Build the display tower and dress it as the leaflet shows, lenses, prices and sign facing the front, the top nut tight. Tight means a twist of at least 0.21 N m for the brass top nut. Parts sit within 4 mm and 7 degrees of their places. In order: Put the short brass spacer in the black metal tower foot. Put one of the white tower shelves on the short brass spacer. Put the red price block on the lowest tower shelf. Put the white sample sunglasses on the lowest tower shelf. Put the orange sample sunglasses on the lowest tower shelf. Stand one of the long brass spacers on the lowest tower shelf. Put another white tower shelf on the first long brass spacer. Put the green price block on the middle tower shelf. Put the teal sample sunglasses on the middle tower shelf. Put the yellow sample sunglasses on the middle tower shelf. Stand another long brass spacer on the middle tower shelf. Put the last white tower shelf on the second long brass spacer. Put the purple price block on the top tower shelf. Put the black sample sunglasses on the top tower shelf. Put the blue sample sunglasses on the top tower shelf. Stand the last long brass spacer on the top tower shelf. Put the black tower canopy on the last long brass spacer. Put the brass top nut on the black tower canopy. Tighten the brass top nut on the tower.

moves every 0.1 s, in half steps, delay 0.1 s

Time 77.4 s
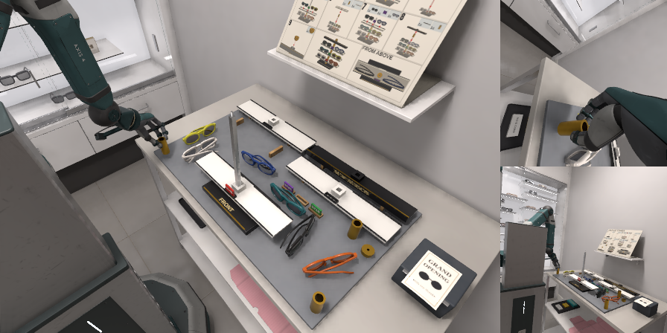C546 R417657438539592498506500600019t515528624i521562625m503562625e391520397

R500518500501502502500
R500518500
R500514500
R500510500
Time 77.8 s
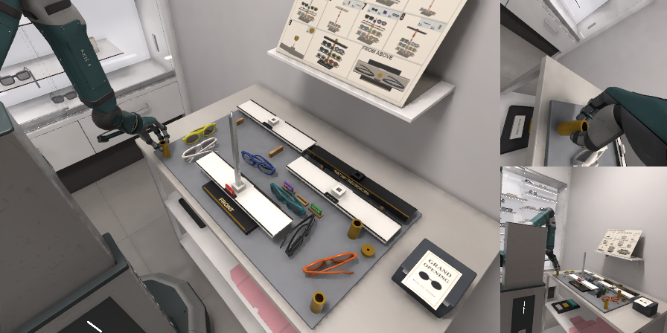C546 R417661438537593498508499600019t515528624i521562625m503562625e393523400

R500506500
hold
hold
hold
R500500500t500509498i500494498m501497499
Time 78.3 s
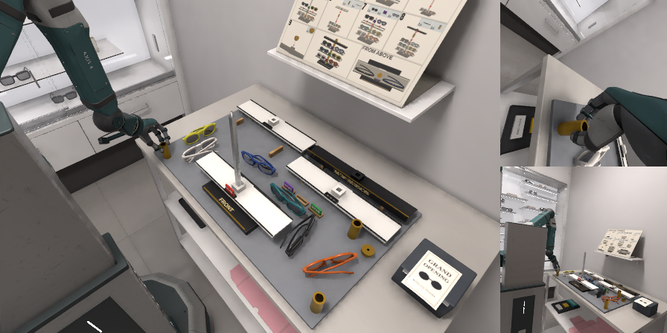C546 R417663438537593498508499600019t515528624i521562625m503562625e394525401

Rt500501500i500499500m500499500
Rt500498500i500502500m500502500
Rt500496500i500504500m500504500
Rt500490500i500512500m500511500
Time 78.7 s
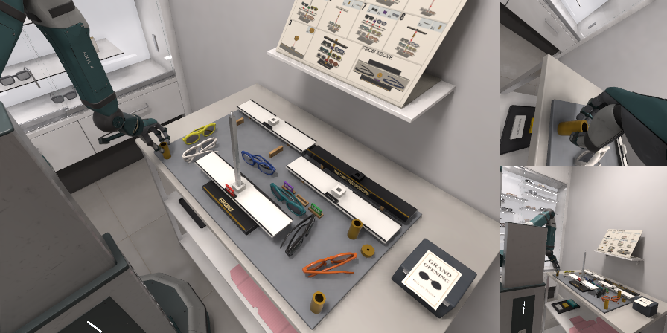C546 R417663438537593498508499600023t515526624i521564625m503564625e394525401

Rt500489500i500512500m500512500
Rt500494500m500509500
Rt500499500i500503500
Rm501501500
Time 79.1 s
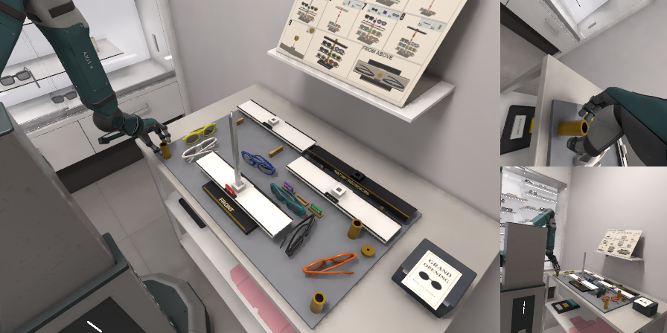C546 R417663438537593498508499600044t515517624i521576625m503576625e394525401

hold
R491496499500498500500
R475490500500494500500
R463482502500490500500t500510500i500489500m500489500
R456474501497488499500t500505500i500497500m500499500
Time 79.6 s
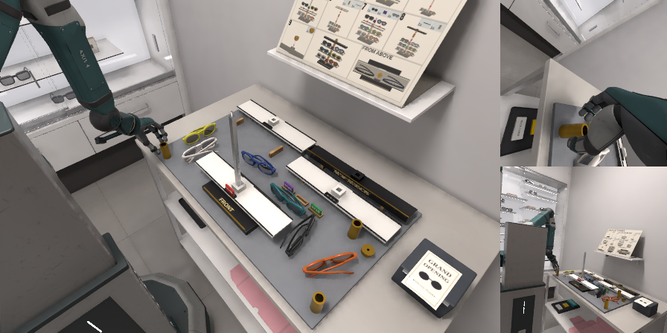C546 R414661438537593499505499600043t515518624i521576625m504576625e392524401

R471468501490482495500i500497500m500497500
R498462501480476490500t500503500i500496500m500495500
R530464501468470485500m500495500
R561470501458462482500t500504500m500495500
